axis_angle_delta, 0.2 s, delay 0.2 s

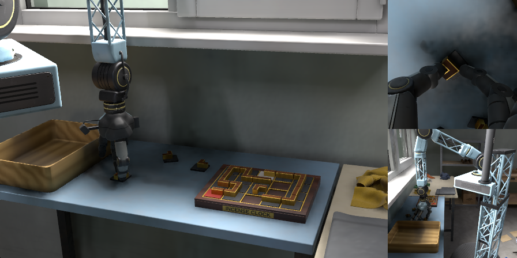R 434 310 29, -1 -2 -100, 19 98 -2, 22, tips 0 -24 176, 30 124 158, 0 22 178, -30 121 161. Camera -61 -992 624, 47 82 -33, 86 -51 -3

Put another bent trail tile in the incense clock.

position: 0.0 0.0 0.7; gripper: 0.5; thumb: 0.0 1.2 -0.3; index: 0.0 -1.3 1.0; middle: 0.0 -1.4 -0.5; ring: 0.0 -1.1 0.8
